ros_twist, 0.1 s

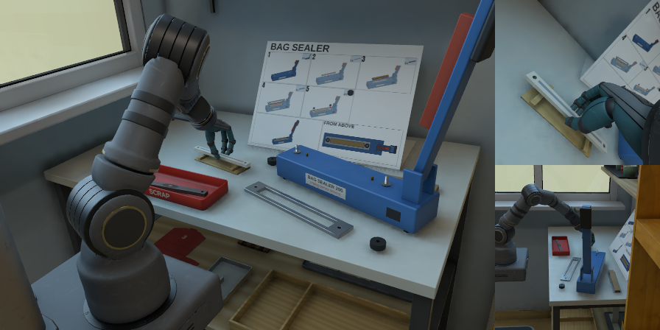R 531 148 30, 0 0 -100, 98 -18 0, 11, tips 13 27 104, 18 51 105, 3 51 105. Base. Camera -280 -479 484, 75 50 -43, 53 -85 -7

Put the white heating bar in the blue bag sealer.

twist: {linear: {x: -0.038, y: -0.156, z: 0.090}, angular: {x: 0.00, y: 0.00, z: -0.04}}
gripper: {position: 0.000}
thumb: {thumb_x: 0.001, thumb_y: 0.010, thumb_z: -0.002}
index: {index_x: 0.000, index_y: 0.000, index_z: 0.000}
middle: {middle_x: 0.000, middle_y: 0.000, middle_z: 0.000}
cmd_vel: {linear: {x: 0.000, y: 0.000}, angular: {z: 0.00}}
